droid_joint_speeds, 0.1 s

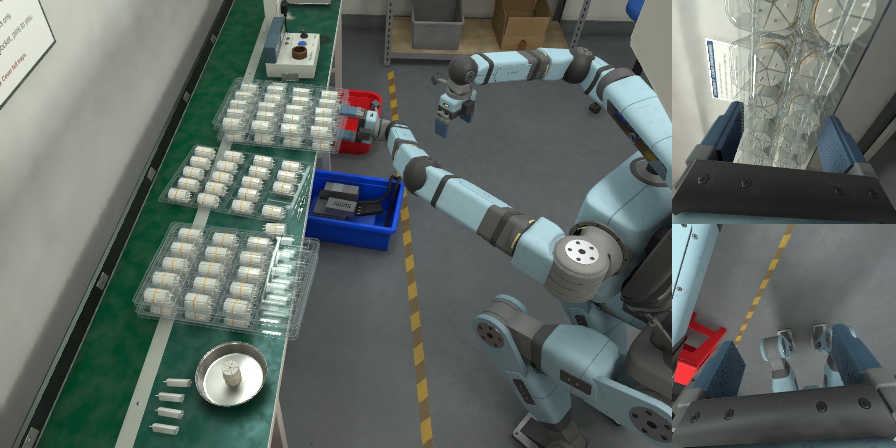R joints 97 8 -80 82 -85 101 -105, 589 49 133, 0 0 -100, 0 -100 0, 94. L joints 90 5 -121 47 11 -84 24, 901 199 38, 74 66 14, 11 9 -99, 79. Torso joints 8. Camera -209 1147 1119, 53 -44 -73, -65 -76 -1

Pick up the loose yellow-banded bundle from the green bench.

[0.00, 0.00, 0.00, 0.00, 0.00, 0.00, 0.00, 0.00, 0.00, 0.00, 0.00, 0.00, 0.00, 0.00, 0.00, 0.28, 0.000]
